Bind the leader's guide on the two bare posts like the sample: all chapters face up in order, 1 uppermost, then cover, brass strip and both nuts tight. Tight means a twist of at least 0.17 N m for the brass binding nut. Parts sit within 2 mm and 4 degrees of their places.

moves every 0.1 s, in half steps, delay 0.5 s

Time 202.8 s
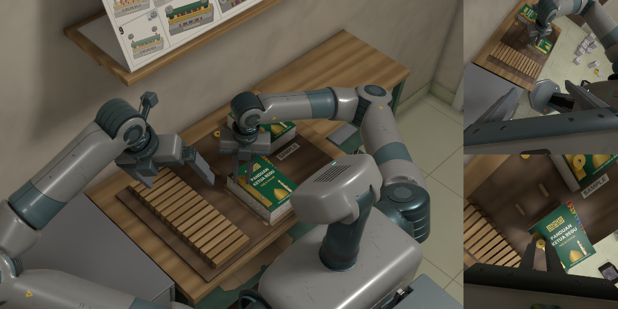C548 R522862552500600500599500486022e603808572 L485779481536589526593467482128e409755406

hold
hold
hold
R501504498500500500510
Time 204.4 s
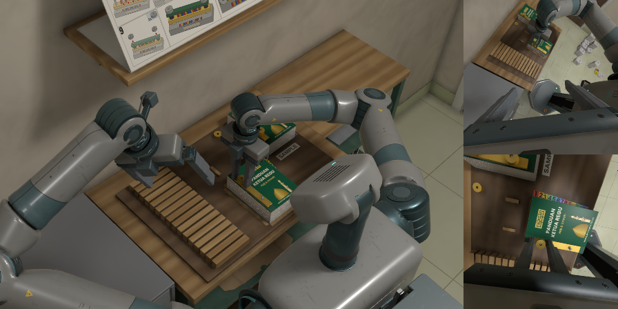C548 R522863552500600500579500439032e603810571 L485779481536589526593467482128e409755406

R500500497500358500500
R500498497500356500500
R500498497500356500500
R501498498500356500500
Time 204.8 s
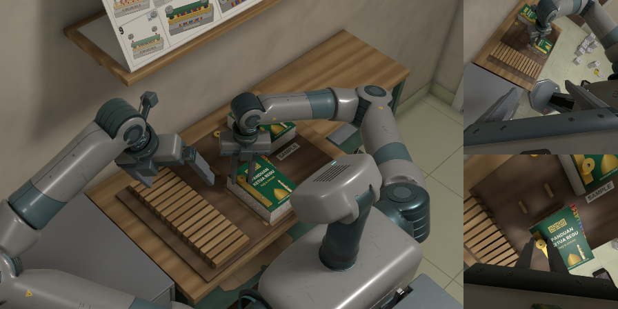C548 R522863552500600500598500517032e604808572 L485779481536589526593467482128e409755406

R501500498500356500500
R501498498500356500500e500486503
R501498498500356500500
R501496498500358500500
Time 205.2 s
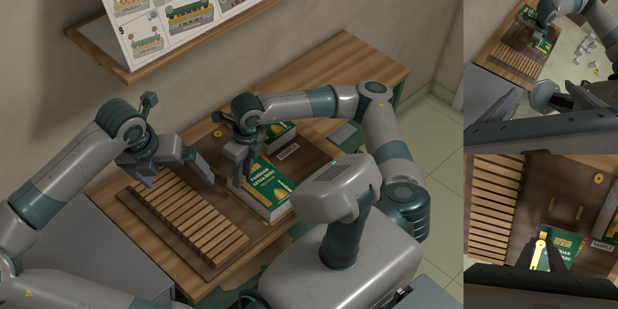C548 R522863552500600500554500584032e604806572 L485779481536589526593467482128e409755406

R502498497500358500500
R501498498500356500500
R501498498500356500500
R501498498501356498500e498484503
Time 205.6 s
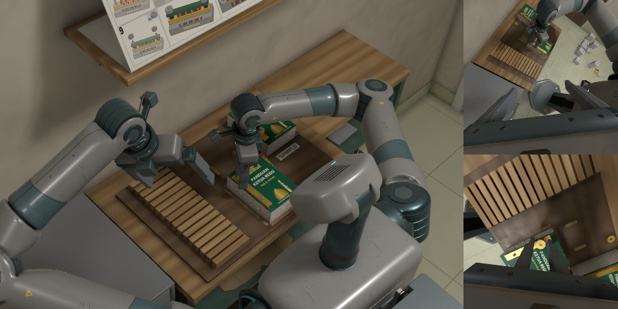C548 R522863552500600500473500596032e604804573 L485779481536589526593467482128e409755406

R501498498501356498500
R501498498501356498500
R501498498500356500500
R503498500500358500500
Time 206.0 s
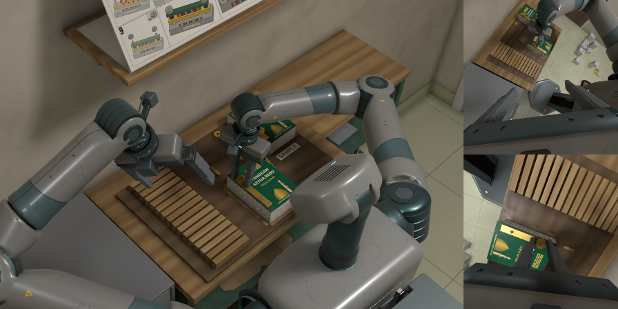C548 R522863552500600500411500545032e604802573 L485779481536589526593467482128e409755406

R503498500500358500500
R502498497501382498500
R501500498501426498500
hold
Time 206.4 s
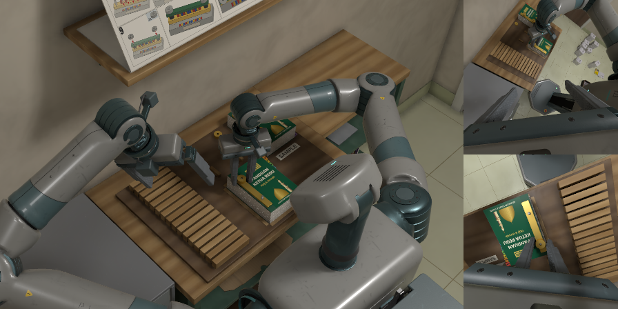C548 R522863552500600500407500463032e604799573 L485779481536589526593467482128e409755406

R501498498500490500500
R501498498500498500468
hold
hold
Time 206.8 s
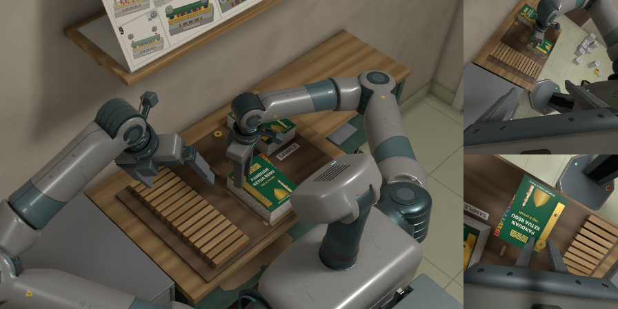C548 R522863553500600500462500407032e605798574 L485779481536589526593467482128e409755406

R501498498
R501498498500526500500
R501498498500570500500
R501498498500612500500e497502500
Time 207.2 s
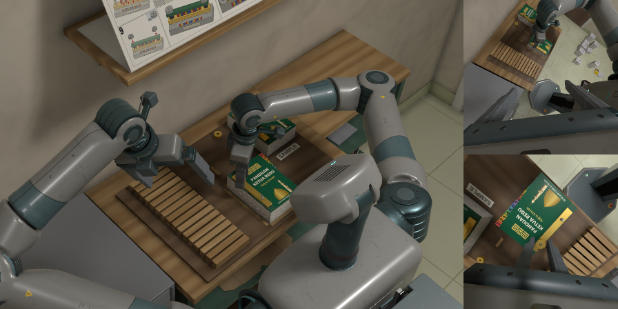C548 R522863552500600500476500403024e604798574 L485779481536589526593467482128e409755406

R501498498500634500500
R501498498500640500500
R501498498500642500500
R501498498502644501500
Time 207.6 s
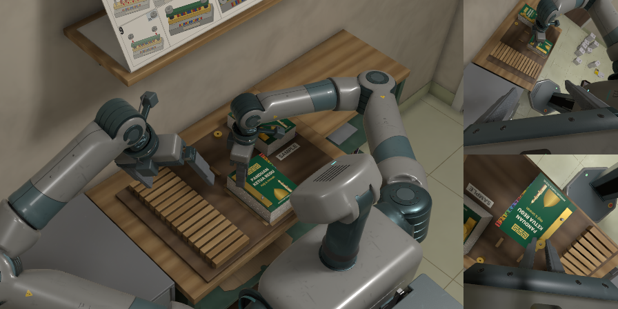C548 R522863552500600500474500404022e604798574 L485779481536589526593467482128e409755406

R501498498502644501500
R501498498502644501500
R501498498500644503500e497508498
R501498498500644503500
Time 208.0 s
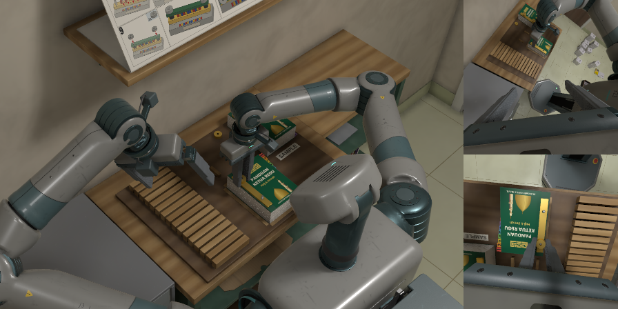C548 R522863552500600500418500443022e604799573 L485779481536589526593467482128e409755406

R501498498502644501500
R501498498502644501500
R501498498502644501500
R501498498502642501500
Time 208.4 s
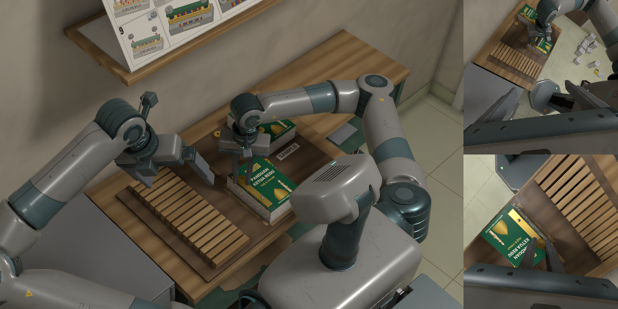C548 R522863552501600500403501523022e604801573 L485779481536589526593467482128e409755406

R501498498502642501500e497512498
R501498498502644501500
R501498498502644501500
R501498498502644501500
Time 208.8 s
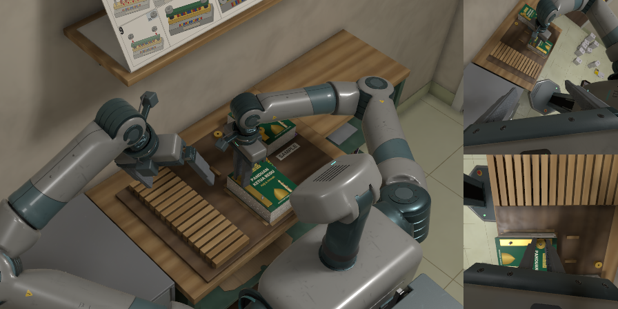C548 R522863552500600500452500588022e604803573 L485779481536589526593467482128e409755406

R501498498500644500500e494510498
R501496498500644500500
R501496498500644500500
R501496498500644500500
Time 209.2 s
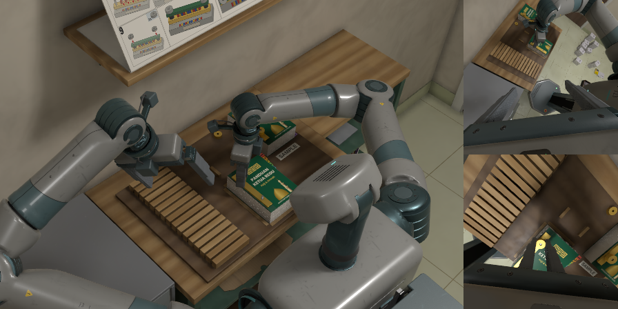C548 R522863552500600500532500595022e604805572 L485779481536589526593467482128e409755406

R501496498500644500500
R501496498500644500500
R501496498500644500500
R501496498500618500500
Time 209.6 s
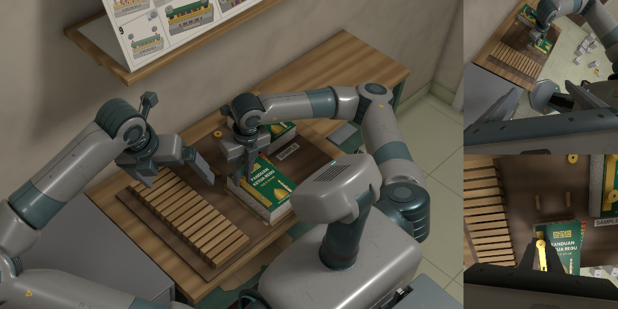C548 R522863552500600500592500539022e604807572 L485779481536589526593467482128e409755406

R501496498500574500500
hold
hold
hold
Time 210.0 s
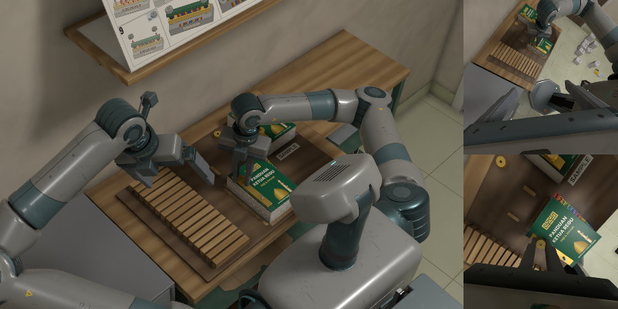C548 R522863552500600500591500458022e604810571 L485779481536589526593467482128e409755406

hold
hold
hold
hold
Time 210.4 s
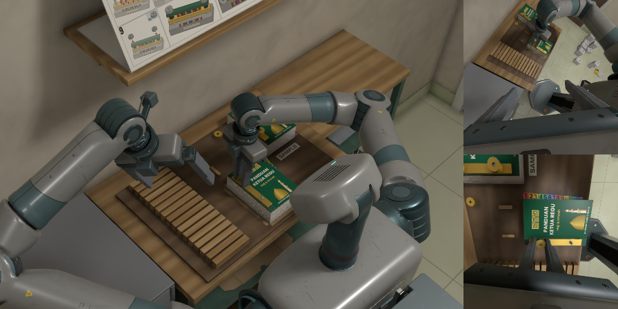C548 R522863552500600500559500419022e603812571 L485779481536589526593467482128e409755406

R501494498
hold
hold
R501494498500500500510
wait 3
R501500498500476500500e500490503
R501500498500430500500
R503498500500390500500
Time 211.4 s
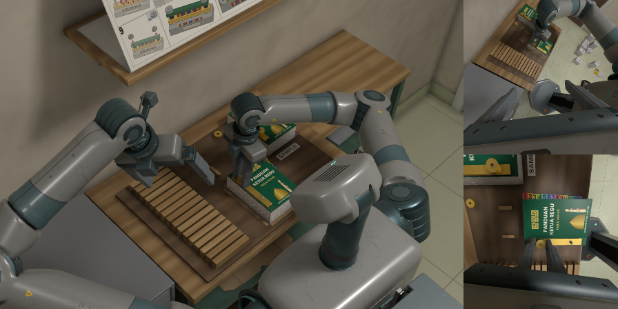C548 R522863553500600500557500418032e603812571 L485779481536589526593467482128e409755406

R501498498500366500500
R501498498500360500500
R501498498500356500500
R501498498500356500500
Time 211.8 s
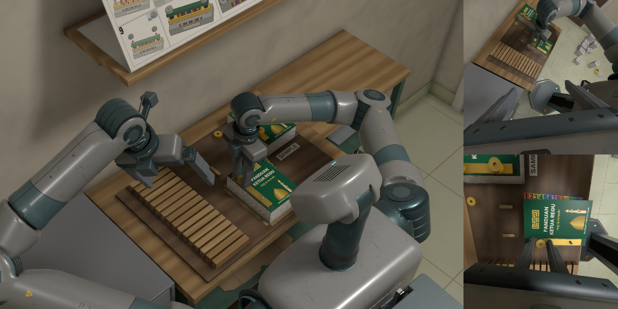C548 R522863552500600500562500422032e603811571 L485779481536589526593467482128e409755406

R501498498500356500500
R501498498500356500500
R501498498500356500500e502482504
R500498497500356500500
